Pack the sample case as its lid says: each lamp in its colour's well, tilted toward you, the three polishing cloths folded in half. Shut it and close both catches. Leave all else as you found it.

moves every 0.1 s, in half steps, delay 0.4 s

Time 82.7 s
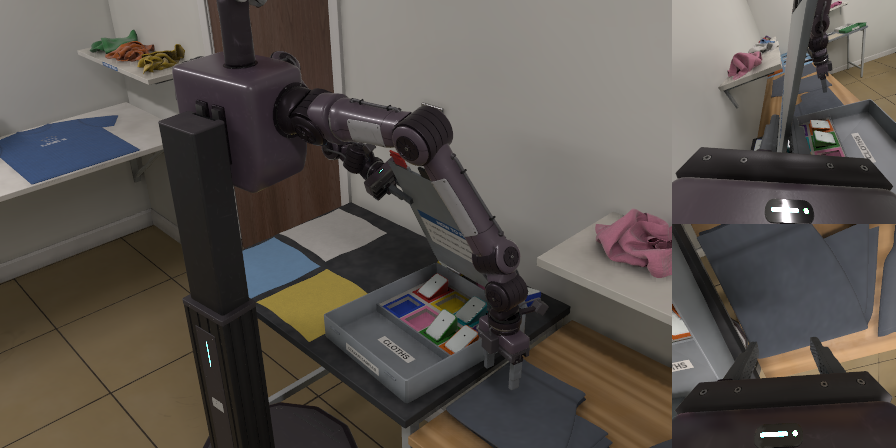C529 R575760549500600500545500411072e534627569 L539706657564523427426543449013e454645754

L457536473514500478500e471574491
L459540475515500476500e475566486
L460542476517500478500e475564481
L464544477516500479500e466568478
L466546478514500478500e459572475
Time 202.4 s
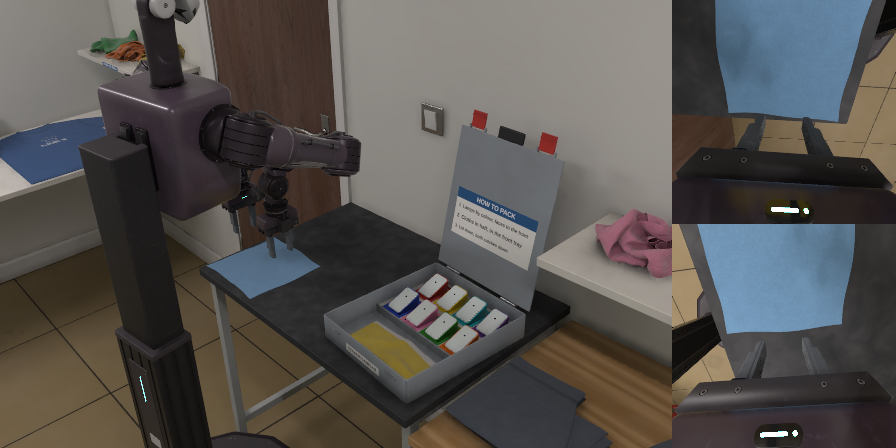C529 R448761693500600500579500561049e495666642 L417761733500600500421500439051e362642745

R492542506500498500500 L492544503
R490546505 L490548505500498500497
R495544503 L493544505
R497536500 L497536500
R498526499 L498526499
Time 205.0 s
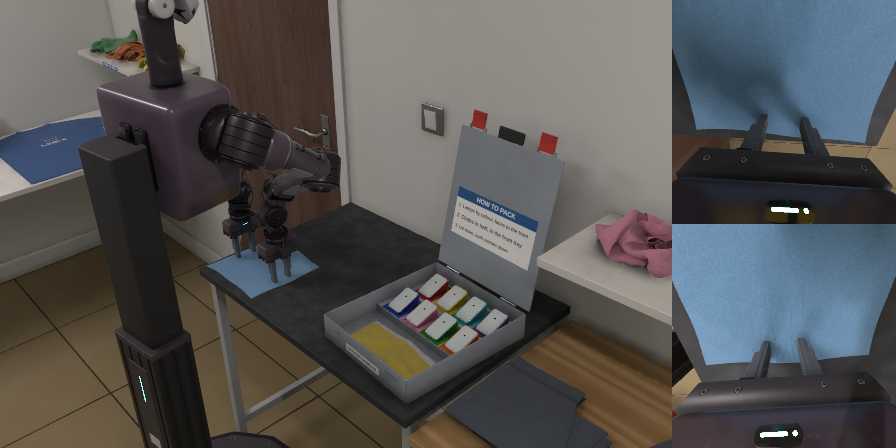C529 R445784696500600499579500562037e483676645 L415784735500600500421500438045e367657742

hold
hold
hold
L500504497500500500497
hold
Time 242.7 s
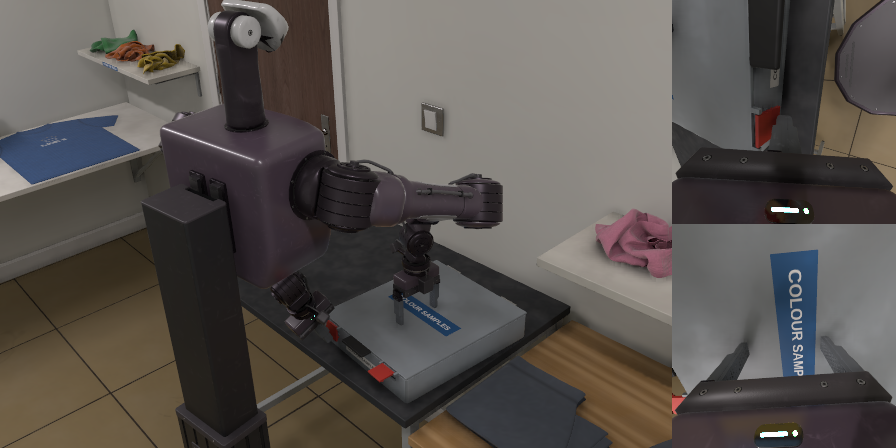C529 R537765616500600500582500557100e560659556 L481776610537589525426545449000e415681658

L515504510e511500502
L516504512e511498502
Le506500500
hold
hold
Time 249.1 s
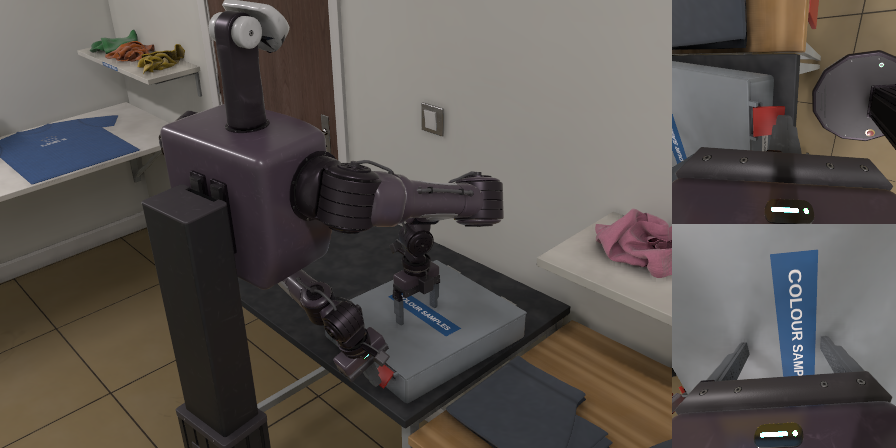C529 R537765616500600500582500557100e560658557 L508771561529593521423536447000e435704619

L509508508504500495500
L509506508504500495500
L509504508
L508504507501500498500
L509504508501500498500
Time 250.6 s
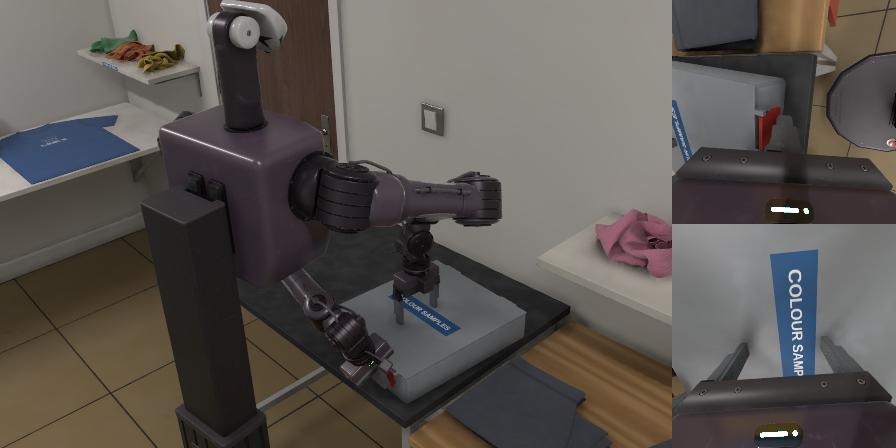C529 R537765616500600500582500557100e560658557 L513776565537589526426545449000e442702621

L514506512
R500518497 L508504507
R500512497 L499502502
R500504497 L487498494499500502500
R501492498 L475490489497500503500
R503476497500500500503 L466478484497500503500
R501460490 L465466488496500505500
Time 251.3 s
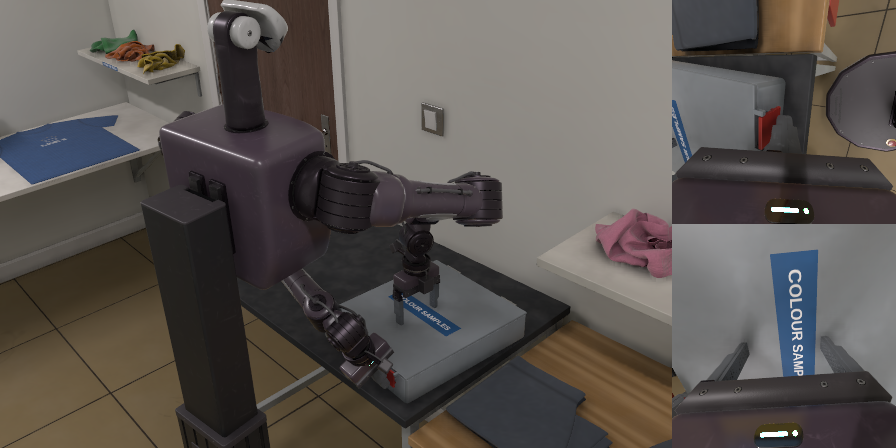C529 R537765616500600500582500557100e560658557 L513776565537589526426545449000e442702621

R504456483500500500505 L468460494495500506500
R511458475 L473458500495500509500
R516458472500500500508 L475460507495500509510
R518460473 L478464516495500509500
R516462472 L481466525494500510519
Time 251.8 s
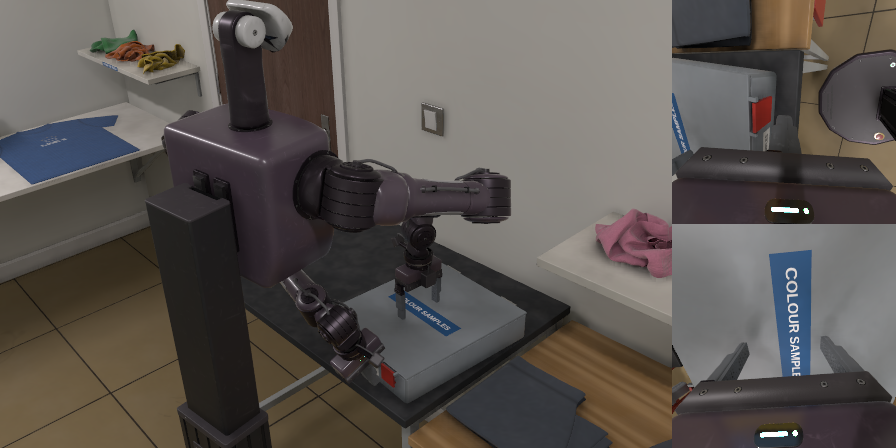C529 R538759614500600500582500557100e563655555 L506770563533592523425540448000e439702623

R519464469 L482466530494500510500
R519468466 L481468531495500509530
R521476460 L481472534495500506500
R524484457 L482478540495500506522
R525486456e511482457 L483482541496498507500
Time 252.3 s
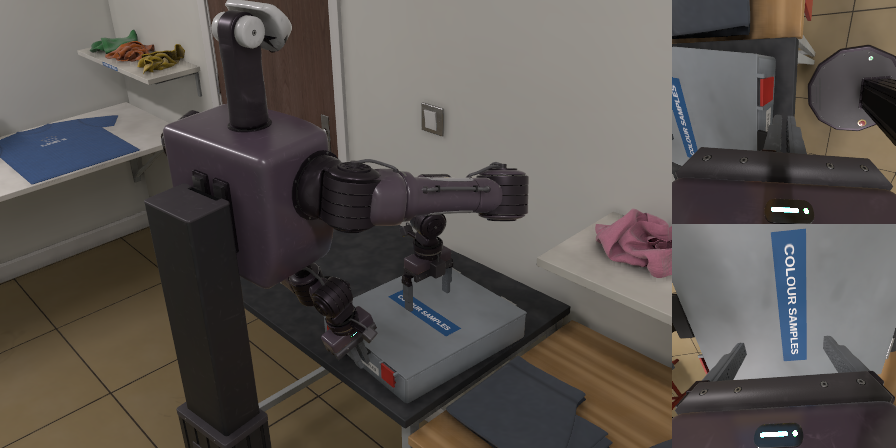C529 R542749608500600500582500557108e568649546 L501760566525595518422531446006e427705624

R524488457 L483482541498498506523
R521488460 L485482542496500505500
R520488465 L485482542496500505519
R516490469 L483484538498500506500
R514492472 L485486535498500506511
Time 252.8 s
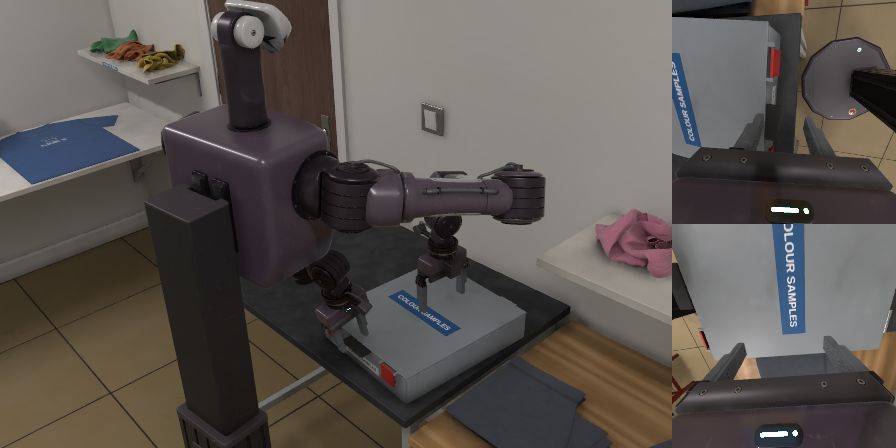C529 R550742596500600500582500557108e572644533 L496752577517598512420521444062e413706621

R511494478 L488488529497500503500
R507494482 L489488525497500503508
R506496487 L490490523
R504496490 L491492519500500503503
L494494513
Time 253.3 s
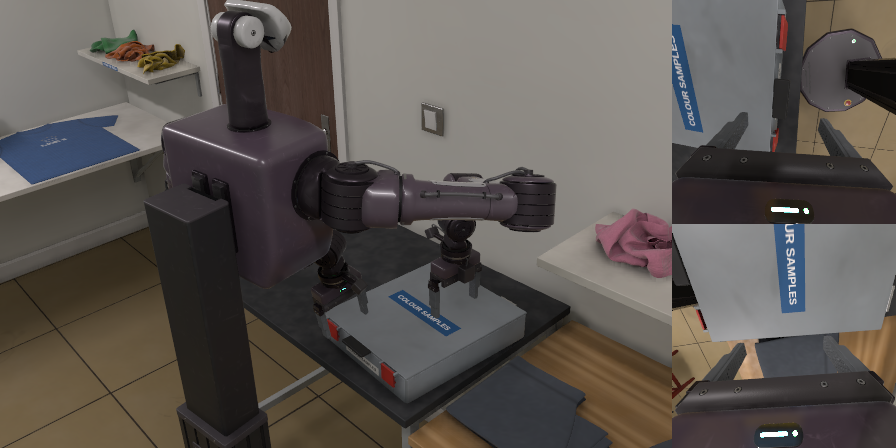C529 R556740587500600500582500557108e574642522 L492748588512599508419515443099e402706614

L493496508
hold
L496498502
hold
L498500499
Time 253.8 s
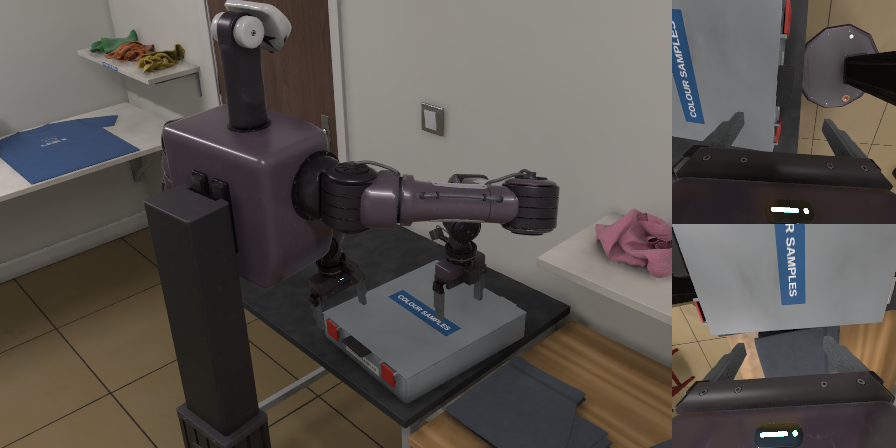C529 R557739584500600500582500557108e574641518 L491746593510599507418513443110e398706610

L498500499499500502500
hold
hold
hold
hold
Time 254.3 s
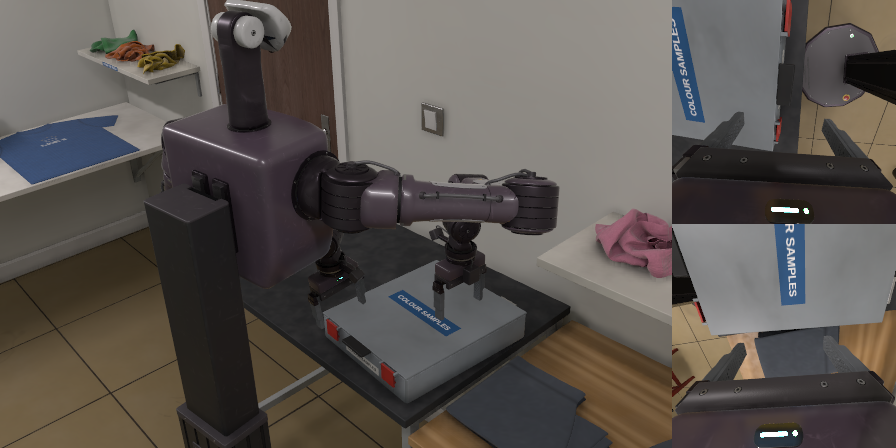C529 R557739584500600500582500557108e574641518 L491746593510599507418513444110e398706610

hold
hold
hold
hold
hold
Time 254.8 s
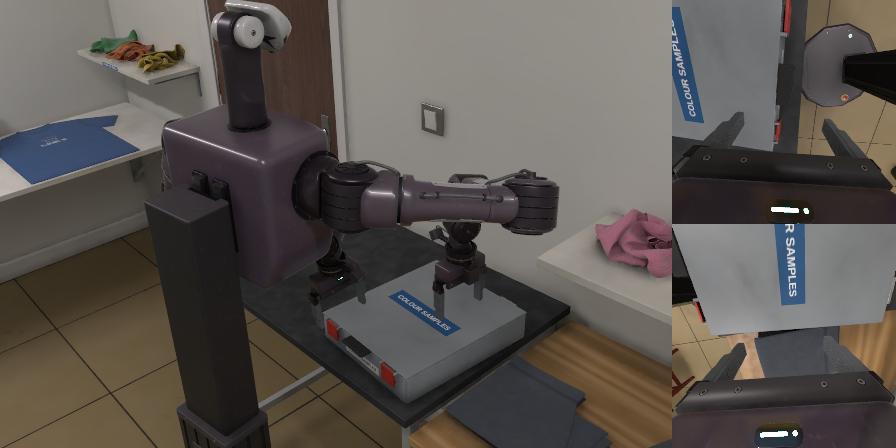C529 R557739584500600500582500557108e574641518 L491746593509599507418512443110e398706609

hold
hold
hold
hold
hold
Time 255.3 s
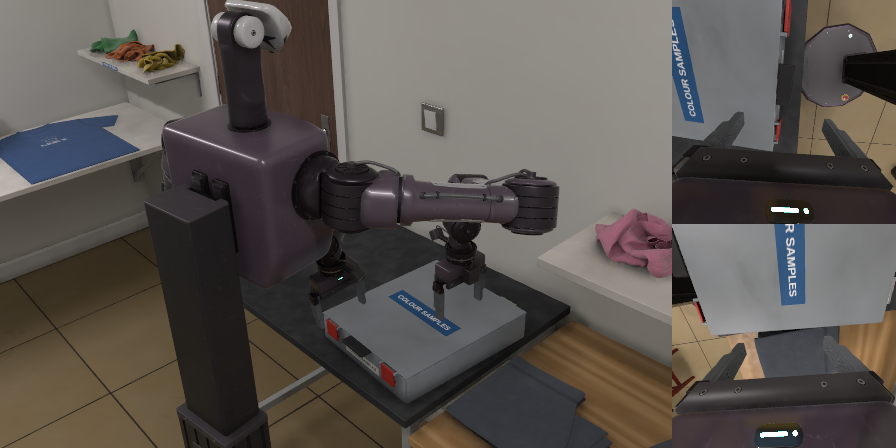C529 R557739584500600500582500557108e574641518 L491746593509599507418512443110e398706609

done
